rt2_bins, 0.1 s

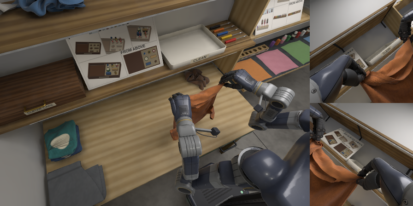R 445 25 453, 66 26 -71, 66 27 71, 0, tips 16 37 125, 22 51 126, 8 51 127, -12 47 122, -28 48 109. L 439 263 463, 67 -26 -70, -65 25 -72, 0, tips 12 -43 123, 22 -48 125, 1 -50 127, -13 -47 121, -28 -49 109. Base. Camera 118 536 1063, 50 -23 -84, -44 -90 -1

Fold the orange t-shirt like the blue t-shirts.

0 128 125 135 130 123 127 255 128 128 128 128 128 128 128 128 128 128 128 128 128 128 128 130 126 134 127 126 128 255 128 128 128 128 128 128 128 128 128 128 128 128 128 128 128 128 128 128
